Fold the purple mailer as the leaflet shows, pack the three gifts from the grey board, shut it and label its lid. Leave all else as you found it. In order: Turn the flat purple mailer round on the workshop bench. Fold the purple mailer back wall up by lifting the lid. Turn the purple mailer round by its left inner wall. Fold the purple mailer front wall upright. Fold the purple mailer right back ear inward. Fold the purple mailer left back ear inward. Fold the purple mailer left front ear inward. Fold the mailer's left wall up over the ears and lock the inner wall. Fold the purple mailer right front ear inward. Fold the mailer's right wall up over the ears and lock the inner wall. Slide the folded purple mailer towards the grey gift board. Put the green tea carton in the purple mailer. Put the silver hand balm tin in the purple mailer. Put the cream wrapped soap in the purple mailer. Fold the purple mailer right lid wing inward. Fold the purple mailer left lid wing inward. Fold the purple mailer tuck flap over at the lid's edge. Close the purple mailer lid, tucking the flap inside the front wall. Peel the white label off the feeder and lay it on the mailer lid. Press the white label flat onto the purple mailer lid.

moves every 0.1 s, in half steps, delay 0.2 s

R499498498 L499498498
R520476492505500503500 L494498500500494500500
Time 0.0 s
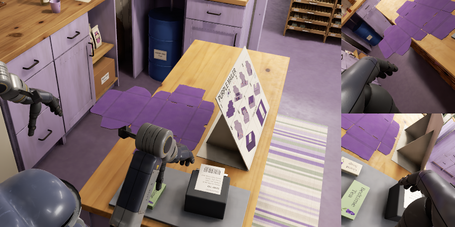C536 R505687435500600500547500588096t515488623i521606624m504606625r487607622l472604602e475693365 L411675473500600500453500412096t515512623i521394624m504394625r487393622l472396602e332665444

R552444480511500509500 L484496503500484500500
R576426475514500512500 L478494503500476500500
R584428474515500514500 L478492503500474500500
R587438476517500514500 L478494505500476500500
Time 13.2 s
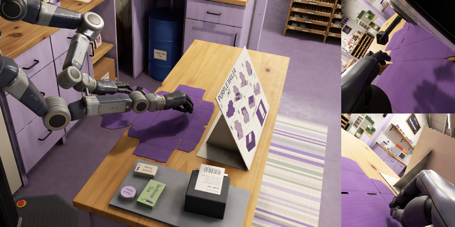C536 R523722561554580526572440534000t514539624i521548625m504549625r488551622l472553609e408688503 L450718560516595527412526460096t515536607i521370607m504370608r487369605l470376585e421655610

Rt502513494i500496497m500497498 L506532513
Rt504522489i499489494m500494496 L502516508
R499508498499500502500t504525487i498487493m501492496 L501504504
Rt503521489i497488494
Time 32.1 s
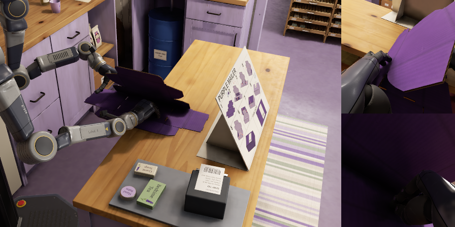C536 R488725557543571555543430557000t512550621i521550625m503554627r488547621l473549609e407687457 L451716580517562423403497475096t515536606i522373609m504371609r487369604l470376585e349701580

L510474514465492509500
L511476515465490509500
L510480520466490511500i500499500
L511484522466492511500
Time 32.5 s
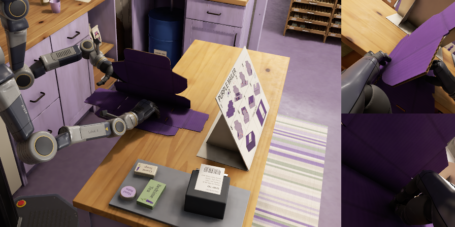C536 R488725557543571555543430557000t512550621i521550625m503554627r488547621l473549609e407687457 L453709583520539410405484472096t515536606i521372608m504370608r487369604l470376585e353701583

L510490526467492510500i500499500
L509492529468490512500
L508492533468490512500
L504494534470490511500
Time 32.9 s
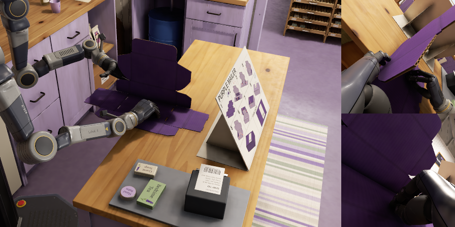C536 R488725557543571555543430557000t512550621i521550625m503554627r488547621l473549609e407687457 L456704587525516404409469471096t515536606i521371608m504370608r487369604l470376585e355701586

L485498534481486508500
L462498534499482504500
L440498537516480505500
L428498539527482506500
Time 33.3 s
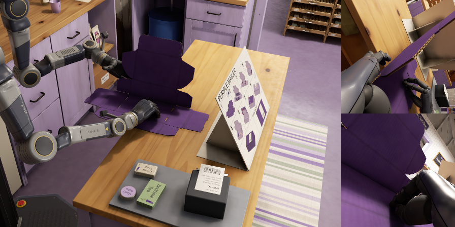C536 R488725557543571555543430557000t512549621i521550625m503554627r488547621l473549609e407687457 L455702595533499405415457471096t515536606i521370607m504370608r487369604l470376585e356701586

L436496530532486509500
L455496516533490511500
L466496504533494513500
L469494495534494517500
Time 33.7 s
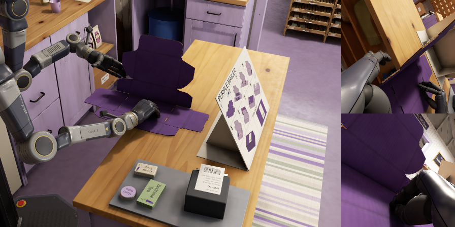C536 R488725557543571555543430557000t512550621i521550625m503554627r488547621l473549609e407687457 L442702603545517412422459452096t515536606i521370607m504370608r487369604l470376584e350700576

L471494488533494519500
L475496480531496518500
L479496473529496520500
L482494470529496520500
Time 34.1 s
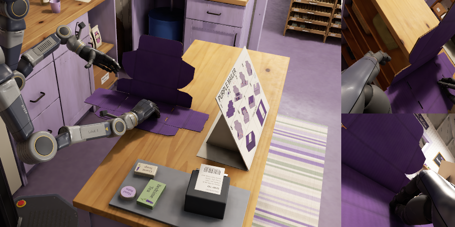C536 R488725557543571555543430557000t512550621i521550625m503554627r488547621l473549609e407687457 L434702603546544423430464438096t515536606i521370607m504370608r487369604l470376585e345699570

L500502465540508507500
L521516458551526489500
R500522500 L529524451552538480500
R500520500 L528526448550542479500
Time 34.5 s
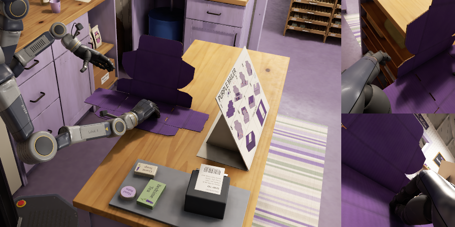C536 R488725557543571555543430557000t512550621i521550625m503554627r488547621l473549609e407687457 L431702596540567438434474430096t515536606i521370607m504370608r487369604l470376584e337696567

R500516500 L524526449544544480500
R500514500 L518524450534546481500
R500512500 L511524448523552485500
R500510500 L506522446514560490500
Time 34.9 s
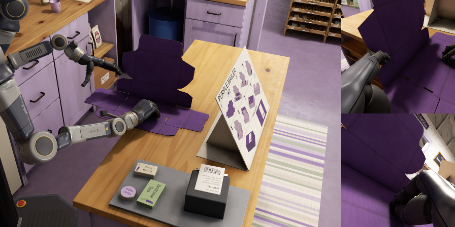C536 R488725557543572555544430557000t512549621i521550625m503554627r488547621l473549609e408687457 L436708586535582455413510451096t515536606i521370607m504370608r487369604l470376584e328693566

R500508500 L501518443505566490500
L497516442501568489500
L493516444501568489500
L493516444501566489500
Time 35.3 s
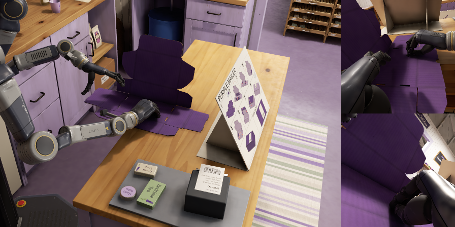C536 R488725557542572555544431557000t512549621i521549625m503553626r488547621l473549609e408687457 L438713573522585452403523496096t515536606i521370607m504370608r487369604l470376585e331696573

Rr500499500 L493520456500552492500
L494526475498532494500
L498538494499514498500
L503546510500504500500
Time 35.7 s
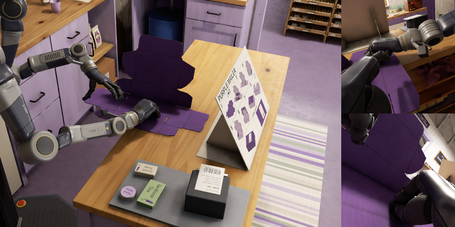C536 R488725557542572555544431557000t512549621i521549625m503553626r488546621l473549609e408686457 L436717561504584446414530541096t515536606i521370607m504370608r487369604l470376585e342699580

L503534510
hold
hold
L502504501
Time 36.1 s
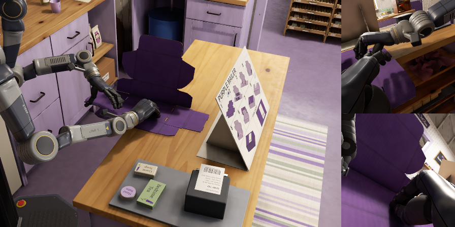C536 R488725557542572555544431557000t512549621i521549625m503553626r487546622l473549609e408686457 L436725561501584445417531546096t515536606i521370607m504370608r487369604l470376585e343700580

L505508503500498500500
Re494506506 L503506503
hold
Re488512510
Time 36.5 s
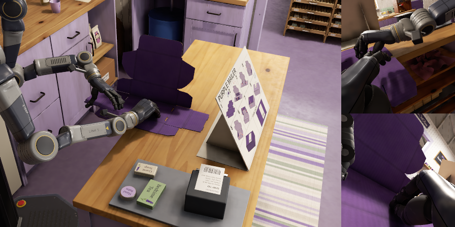C536 R488725557542572555544431557000t512549621i521549625m503553626r487546622l473549609e408686457 L437726562501584446417531546096t515536606i521370607m504370608r487369604l470376585e344700581

L500500500
Re485512513
Re482514516
R498510499498502501500 L499500502
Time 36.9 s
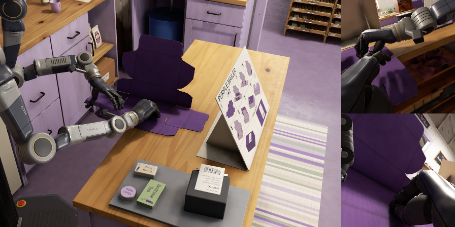C536 R488725557542572555544431557000t512549621i521549625m503553626r487546622l473549609e406688458 L437727562501584446416531545096t515536606i521370607m504370608r487369604l470376585e344700581

R495510497498504501500e484512509 L502498520501498496500
R493508496499508502500e478512509 L503494539501496491500
R490508495499510502500 L504492549501496489500t499500499
R488510495499510502500 L508494552501496489500
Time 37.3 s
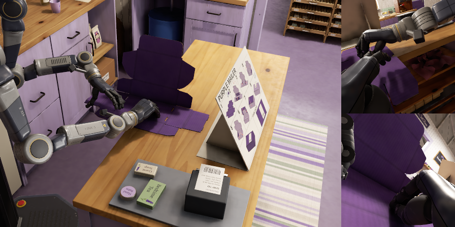C536 R488725557543572554545431557000t512549621i521549625m503553627r487546622l473549609e402691460 L437726564503584446417532545096t516536606i521370607m504370608r487369604l470376585e344700580

R486510496499510502500 L511494555501496489500
R486510496499512502500 L516494558500496487500t498501499
R486510496499512502500 L521492561500496487500
R486508496499512502500 L527492561502494487500t498501500
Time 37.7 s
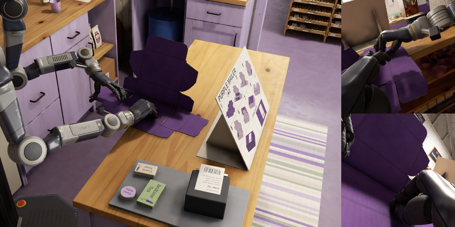C536 R486725556546573551549431554000t512549621i521549625m503553627r487547622l473549609e397693461 L439725575512584447418539542096t516536606i521370607m504370608r487369604l470376585e347700580

R488508495499514502500 L532492563502494485500
R489508497499514502500 L538490564502492485500
R491508499498514501500 L548492567504484486500
R495508497499516502500 L558492566505478484500t498500499
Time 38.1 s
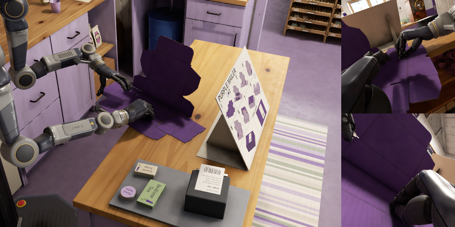C536 R484725555551573546554432549000t512549621i521549625m503553627r487547622l473549609e389697464 L446723589523582448421547539096t515537606i521370607m504370608r487369604l470376584e354701583

R496506499499516502500 L564492564507476483500t497500500
R495506497499516502500 L567492561508474485500t498500500
R494506500499514502500 L572492558508472485500
R493508498499514502500 L573492553508472485500
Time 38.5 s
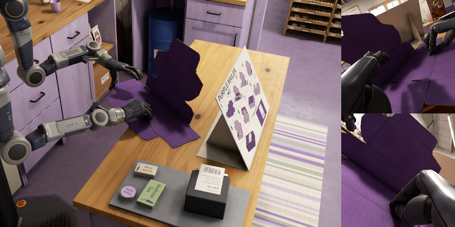C536 R483725555555574539560432543000t512549621i521549625m503553627r487546622l473549609e381700472 L459721604540580456422555529096t515537606i521370607m504370608r487369604l470376584e362701588

R491512499499516502500 L573494549509472487500
R490510501501516502500 L574494542509472487500t499499500
R487510506501516502500e493502511 L572496539510474491500
R486510510499514502500e497502509 L569498533509478495500
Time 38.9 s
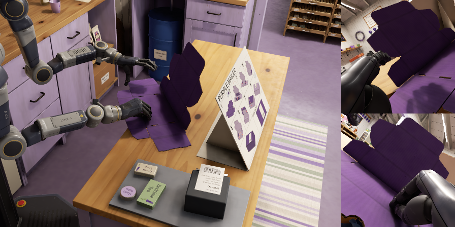C536 R482725555559574533564433537000t512549621i521549625m503553627r487547622l473549609e376701479 L476720617556577470423562516096t515537606i521370607m504370608r487369604l470376584e369700592

R487510512499512504500 L567500528508480498500
R486508510501514504500 L566500524508480500500
R487508512501512502500 L562498519506480498500t499499501
R489508512501510502500 L557498516506482498500e533486513
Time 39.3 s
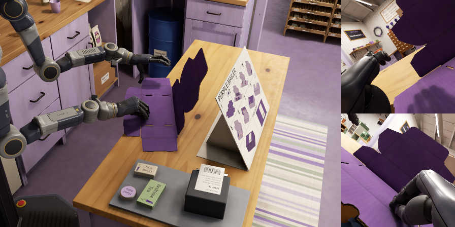C536 R480725556561575526568433530000t512549621i521549625m503553627r487547622l473549609e375701480 L492719626563576486423564506096t515537605i521370607m504370608r487369604l470376584e377698595

R489508512501510502500 L552498511506484498500
R489508512501510502500 L549498508506484498500t500499501
R491508511501508502500 L545498503504486501500
R492508509501508502500 L538498501504488501500
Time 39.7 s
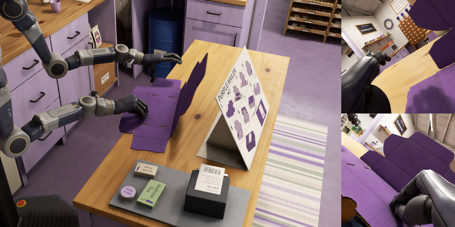C536 R479725559563575521571433523000t512549621i521549625m503553627r487547622l473549609e377701481 L505719630564577498423564498096t514537606i521370607m504370608r487369604l470376584e385695597

L521498500
R494508502 Lt501499501
hold
hold
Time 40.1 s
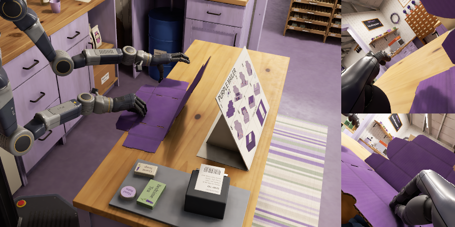C536 R478725560564575517572433519000t512549621i521549625m503553627r487547622l473549609e379701482 L514719631564577505423564493096t514536606i521370607m504370608r487369604l470376584e391692597

R489480497 L482472503
R474454491499500502500 L462446505502504501500
R445444479493502504500i500499499r500504500l500504500 L443440492510520505500t500500499
R414454466488502508500t504500500i500499499 L433448472517538514500t500501499
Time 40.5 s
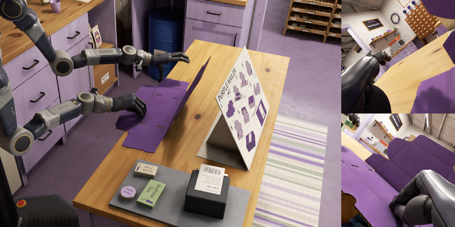C536 R477724560564575517573434520000t511548622i521548625m503553626r487546622l473549609e379701482 L512717632564577505423564493096t515536607i521370607m504370608r487369604l470376585e389693597

R397472452486502508500t504501500 L431458458523550520500
R394490440483504507500t504502500i499499499r500501500 L434468447525558522500
R400512432483504507500t504504499i499498499m501495498 L441476438526562523500
R409532427486504508500 L447484430526562523500
